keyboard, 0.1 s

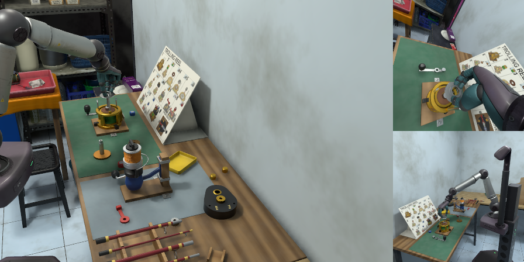R -343 635 1472, -2 100 1, 24 0 97, 26, tips 15 25 124, 24 67 126, 6 66 125, -10 43 56, -22 41 51. Base. Camera 794, 1 48 88, 100 -3 0

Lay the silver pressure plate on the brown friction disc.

> f2 w1 x15
